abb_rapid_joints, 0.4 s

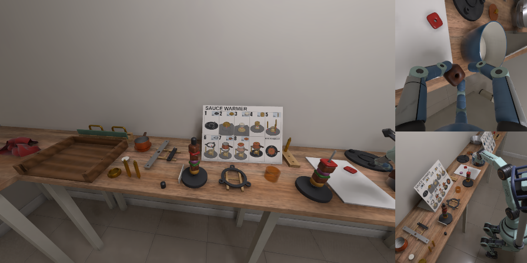R joints 47 13 79 -10 43 92, 430 -493 149, 22 -60 -77, -68 -66 32, 37, tips 0 -29 147, 20 12 145, -23 14 146. Torso joints 67. Base. Camera 100 210 478, 88 0 -47, 0 -100 0
MoveAbsJ [47.0,13.1,79.2,-10.3,42.8,92.0], vmax, fine, tool0;
g_MoveTo 36.6;
Set_thumb [0.0,-28.7,146.6];
Set_index [20.3,11.6,144.9];
Set_middle [-23.1,13.6,146.1];
Set_torso [66.6];
Set_base [0.0,0.0,0.0];

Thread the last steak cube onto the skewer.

MoveAbsJ [50.8,6.6,81.5,9.3,44.1,61.8], vmax, fine, tool0;
g_MoveTo 21.5;
Set_thumb [0.0,-25.9,145.9];
Set_index [20.7,11.6,145.4];
Set_middle [-20.6,10.3,145.1];
